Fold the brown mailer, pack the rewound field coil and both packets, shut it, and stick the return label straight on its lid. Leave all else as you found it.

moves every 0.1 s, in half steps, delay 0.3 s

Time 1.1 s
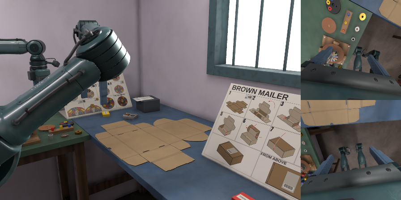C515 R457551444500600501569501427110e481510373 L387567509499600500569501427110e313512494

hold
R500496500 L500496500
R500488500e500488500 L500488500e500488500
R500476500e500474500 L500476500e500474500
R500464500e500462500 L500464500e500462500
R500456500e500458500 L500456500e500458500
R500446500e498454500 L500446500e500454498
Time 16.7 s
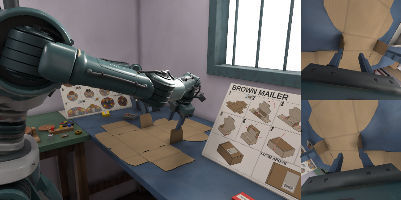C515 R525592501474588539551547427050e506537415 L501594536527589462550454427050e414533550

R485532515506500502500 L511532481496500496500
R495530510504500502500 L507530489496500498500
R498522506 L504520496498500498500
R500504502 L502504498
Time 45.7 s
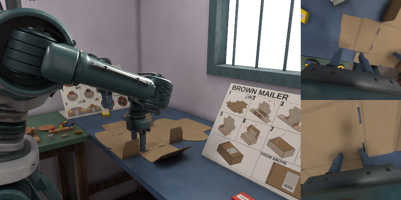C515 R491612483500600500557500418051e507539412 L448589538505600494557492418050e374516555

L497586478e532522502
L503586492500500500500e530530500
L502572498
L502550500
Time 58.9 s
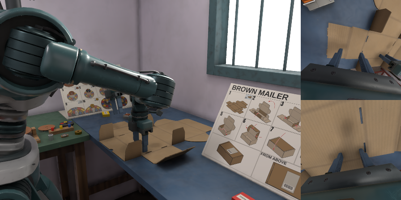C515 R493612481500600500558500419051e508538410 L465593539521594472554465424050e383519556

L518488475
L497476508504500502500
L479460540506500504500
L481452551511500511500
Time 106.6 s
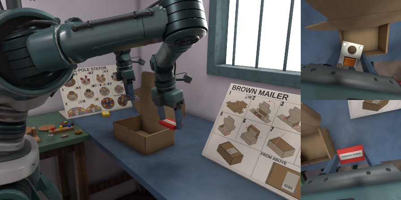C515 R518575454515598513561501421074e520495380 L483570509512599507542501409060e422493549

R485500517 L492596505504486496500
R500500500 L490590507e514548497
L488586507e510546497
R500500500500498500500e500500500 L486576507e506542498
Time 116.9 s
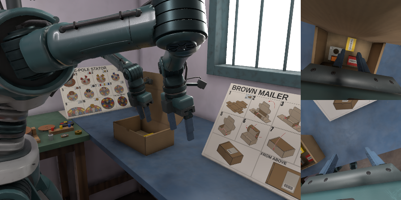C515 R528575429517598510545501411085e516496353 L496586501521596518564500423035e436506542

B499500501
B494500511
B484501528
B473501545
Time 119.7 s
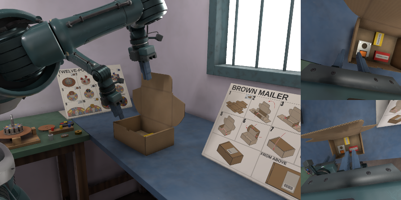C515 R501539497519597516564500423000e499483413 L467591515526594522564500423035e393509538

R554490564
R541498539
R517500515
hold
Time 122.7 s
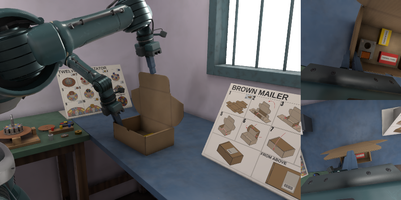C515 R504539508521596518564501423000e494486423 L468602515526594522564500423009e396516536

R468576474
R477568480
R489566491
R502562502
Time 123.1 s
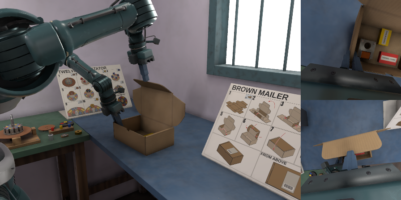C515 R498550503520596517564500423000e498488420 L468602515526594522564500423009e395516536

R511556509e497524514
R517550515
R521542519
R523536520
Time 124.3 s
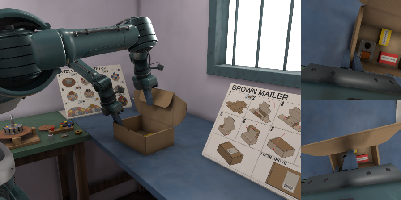C515 R503572508520597517564500423000e496501426 L467602515527594522564500423009e395516536

R468456468
R472450466 L500502500500500500526
R475444464e510454467
R483442461500496502540e510454463 L500496500
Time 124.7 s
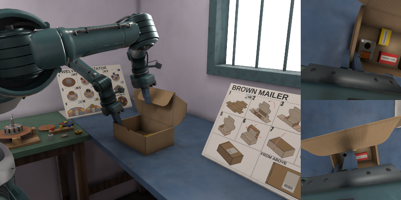C515 R499568504520596517564500423000e498496422 L467602515527594522564500423009e395516536

R515456455500474502500 L500462504500502500500
R551476450500452504500 L499430508500508500512e481454511
R569488449502440504500 L497420520498524502500
R571492449502438504500 L492426535496540502500
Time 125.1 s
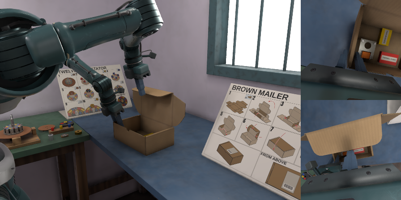C515 R495557496519597518567501425006e502488413 L467601515526594522564500423033e394514537

R569490449502440502500 L487430551496554502500
R567490451502442502500 L486434561496566502500
R565494460504442502500 L486436563494572502500
R562500468506442502500 L488438563494572502500
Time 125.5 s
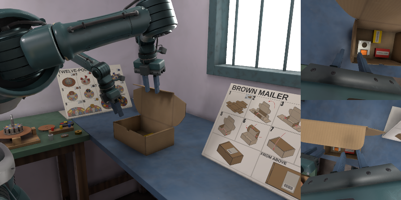C515 R509554485507597525592503460040e510493395 L466585520530594514546499411040e384504541

R555508480510442501500e507528480 L498444560496574498500e478496503
R551516491514440501500e506530496 L512452555496576494500e504504500
R550522501516440501500e503536508 L533462546497576488500e530514496
R548524505518442501500e502542524 L553472537497574484500
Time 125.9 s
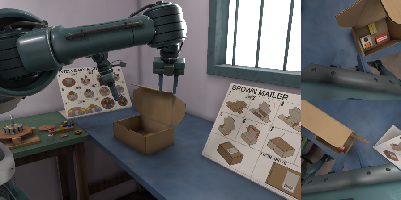C515 R523552477494595529600506502040e512499387 L463571534531595495497496400040e373502543

R544524505518444501500e498538534 L560480532497570482500
R540522503516448501500 L560482530497564482500
R532518504512458499500 L546486523497550484500
R516510503506478500500 L523494512499526490500
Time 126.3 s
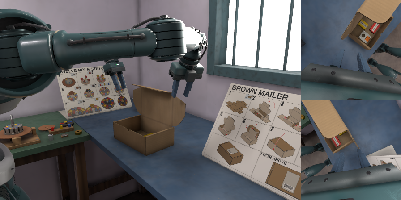C515 R533557477479591535590504544040e512507391 L472563543531592475445496417040e384506541

hold
hold
hold
hold
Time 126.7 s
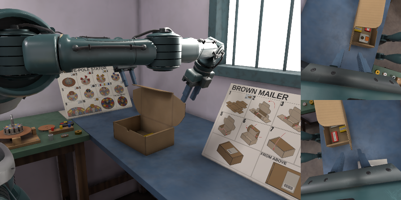C515 R539560478469588535576501564040e511511397 L479561547530588463423500437040e394509537

hold
hold
L500500502
hold
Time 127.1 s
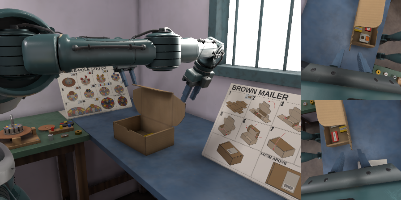C515 R539560478470588536577500564040e511510397 L479561547530588464423500436040e394509537

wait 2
R497520512496500504490 L512522493496500504490
R492540527495500508476 L521542489493498509476
R488548529494500506500 L521548487
R487540517498500502470 L515538487498500502469
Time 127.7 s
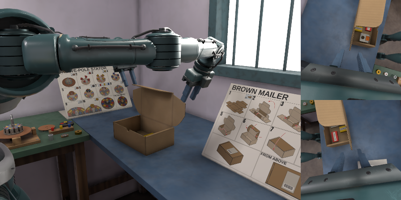C515 R539560478470588535577501564040e511511399 L479561548530588464423500436040e396510536

R490522507 L505522490
R496510502 L504510494
hold
R498502502500504500500 L500504498500496502500
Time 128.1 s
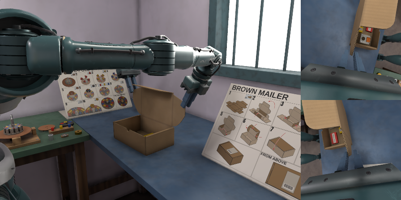C515 R536569483466588533576506564008e508516406 L483570544527588461423495436008e401514533

R492502497498522500500 L493504492500478502500
R483502491498542498500e523484424 L487504485502460502500e436482536
R477500490498548498500 L485504479502454502500
R477500492498544500500 L487504479502456502500
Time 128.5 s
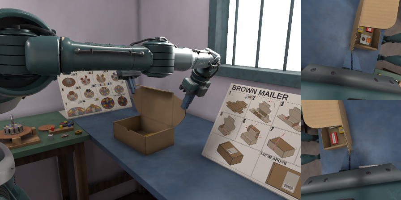C515 R536569483467588534578505562002e509515402 L483570544528588462426494433002e398514535

R480500495498538500500 L491504483502460502500
R480500497498536500500 L493504482500462502500
R480500497498538500500 L493504480500462502500
R478500499498538502500 L495504480502460502500
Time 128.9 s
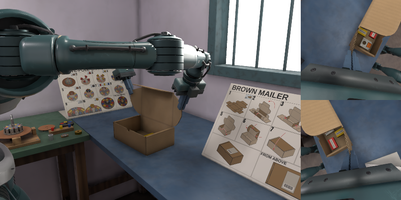C515 R532569480481589541594504533002e513512388 L480570540538589474451496413002e386510540

R478500501498538502500e499474490 L497504480502460504500e492468501
R478500503498538500500 L497504480500460504500
R478500503498538500500 L499504480500460502500
R478500505500538500500 L501506480502460502500
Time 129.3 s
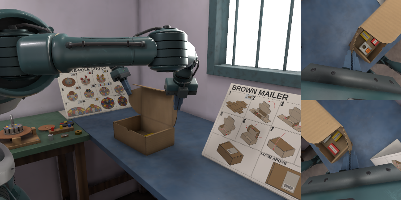C515 R528569479494590544600504505002e513507383 L479570537543589487477496403002e382505541

R478500507500538500500 L501506480502460502500
R478500507500538500500 L501506478502460500500
R478502507500538498500 L501506480502460500500
R479502509500538498500 L503506480502460500500
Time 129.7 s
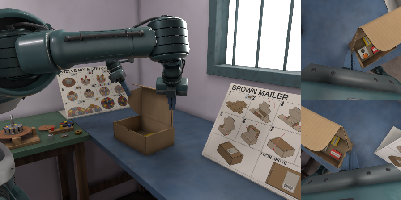C515 R523569480509590543597502476002e513503383 L478570532544590500506497400002e383500540

R481502511502536498500e494486528 L505508482504462498500e533488488
R481502511502536498500 L505508482504462498500e535488486
R477504512506542496500 L505510478506456494500e539492483
R471508512511550491500 L504514472509448487500
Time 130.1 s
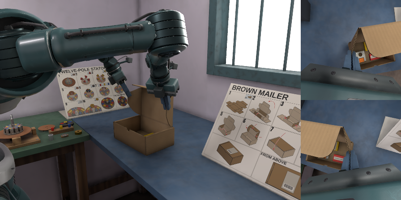C515 R519569481523589539586500449002e512500388 L479570528543589515535499406002e387496538

R470514506517544485500 L498520472513454481500
R474520498521526481500 L492526476516472477500
R477522492523512478500 L487530483520486475500
R479524489523506478500e501528508 L483530483520492475500
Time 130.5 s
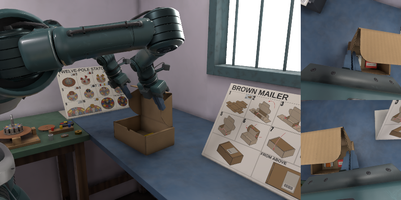C515 R514571483541584534564500423002e511500397 L479571522541584534564500423002e396496535

R479528487526504474500e499538512 L483536485524494470500
R479536485532502466500 L481544485532498466500
R479540485534500464500 L481548485534500464500
R483538487530496466500 L483544487532502466500e501608492
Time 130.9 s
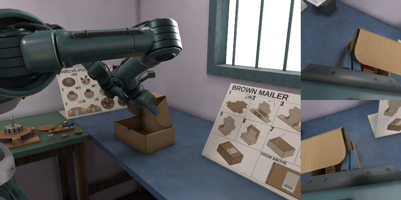C515 R509575480559568543557502418002e511507399 L476576518553568550571497430002e399504534

R487526491522496476500 L487534493524502476500e490594495
R492510499511496489500e496530498 L492518497e492548497
L498506500
hold
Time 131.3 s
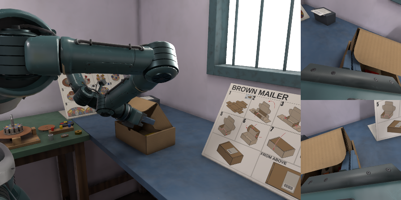C515 R506584477574539555558504419002e508522403 L473585515568539562569494428002e400523533

hold
R498496500502498502516
R494494496
R479482479e506510474
R467468462500496502500e511508457
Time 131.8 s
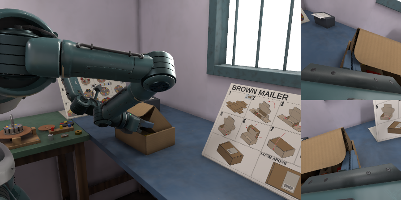C515 R505585477575536556558505419002e508524402 L472586515569536563569494428002e400524533

R485456449495494508493e520476439
R511448451487490515500e525436422
R526442472474482528500e522400410
R526442498463476541500e510396409 Le502502498
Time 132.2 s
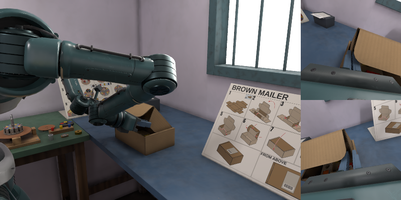C515 R500581471573538557559505420018e510523395 L472586514570536562568494427002e400524533

R516448527463472545500e502418436
R507456548469468544500e494436476
R499468570475466542500
R492474593479462542500e496482552
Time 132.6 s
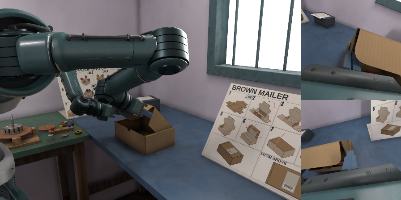C515 R505569467554564555569504427000e513504378 L472586514570536562568494427002e400524533

R487482603483462541500e499526570
R485496597486466537500e496546582
R485516577490474527500e491540575
R490536553495486514500e490532557
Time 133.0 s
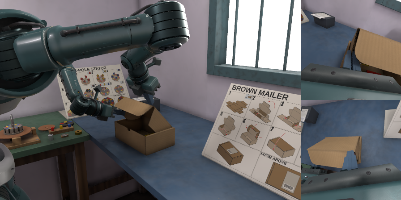C515 R504561484517585550582516446000e512500387 L472586514570536562568494427002e400525533

R494540528e492524537
R499522512
R502506502500500500500
hold
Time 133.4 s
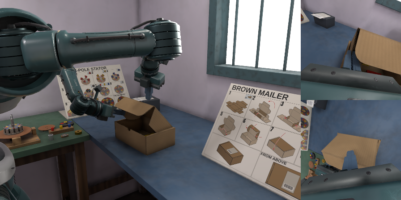C515 R501565498494589546586528458000e510507399 L472586514570536562568494427002e400525532

hold
R493508492
R487514489 L500502502500498502518
R491512491 L498502502
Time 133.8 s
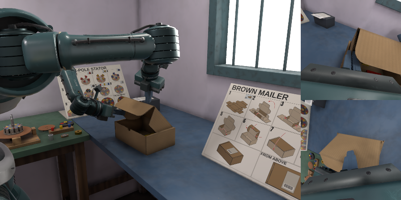C515 R501567499494589546586528458000e510507400 L472586514570536562568494427002e400524532

L494496494
R498502498 L474484476
L455476457500500500480e502498500
L444470444e506498500
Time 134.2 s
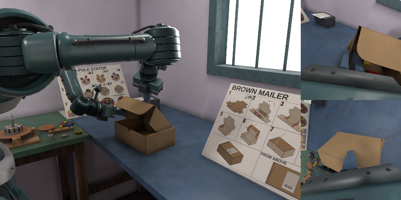C515 R500569498494589546586528458000e511508398 L472586515569536563569495428020e400525533

R498502498 L450468437500506502500e508502495
R494506494 L480474437499518510500e512488495
R489512491 L518484439495532518500e514464499
R489516491 L554494444493540522500e516450499
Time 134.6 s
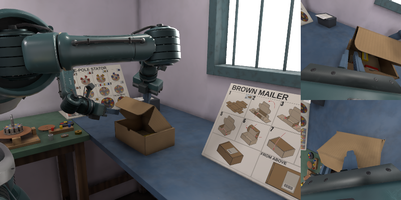C515 R500569498494589546586528458000e511508398 L462581505569537562568495427007e401525532

R487516491 L573504453493542522500e514454497
R487516491 L574512469495530514500e518470493
R487516491 L563520484496514506500
R487518491 L544538501498506502500
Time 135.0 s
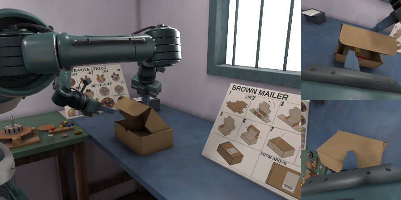C515 R498571496494589546586528458000e511509397 L468578492576548543549500413000e404516531

L527552514
L524540524e502518496
R494504498 L524524522
R492512495 L515514513
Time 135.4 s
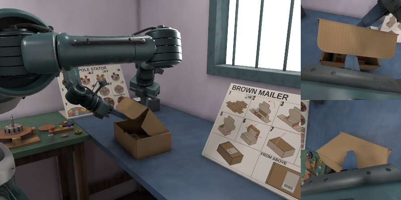C515 R497573495495588547586527457000e511509397 L479585489578554533539500408000e407519529

R485524489 L502512504
R483532487 L496504498
R483534487 L494500496
R487524491 L496498496
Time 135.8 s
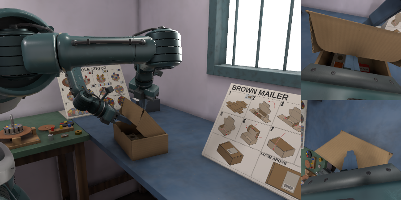C515 R495575494495588546586527457000e511510396 L482590493578553534540500408000e407521529

hold
hold
hold
R496506500
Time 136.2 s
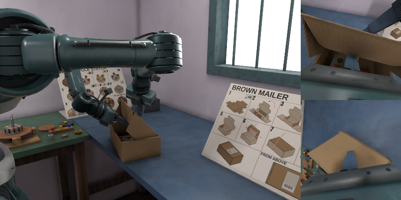C515 R493579492495588546586528457000e511512395 L481591492578553534540500408000e407521529

hold
L494498498500500500540
R500502500 L471498488498506504540
R502500500 L447498480498512506540e481486515
